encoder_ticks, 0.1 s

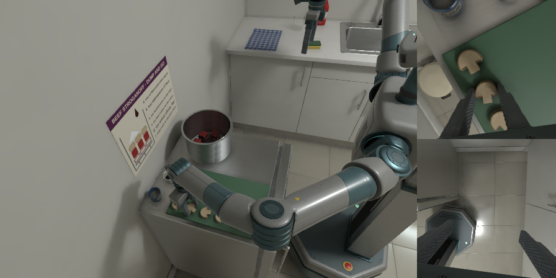R joints -15 131 39 109 -47 92 -140, 450 -354 343, 0 0 -100, 0 -100 0, 128. L joints 107 58 -117 79 -79 79 9, 643 520 26, 0 0 -100, -15 -99 0, 43. Torso joints 621. Base. Camera 282 869 939, 38 -57 -73, -88 -48 -9
1876,3538,2497,3284,1514,3100,451,128,3262,2713,716,2949,1148,2945,2148,43,621,0,0,2048

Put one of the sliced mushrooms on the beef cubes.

1876,3537,2497,3285,1514,3100,451,128,3273,2714,719,2950,1151,2959,2148,41,621,0,0,2048
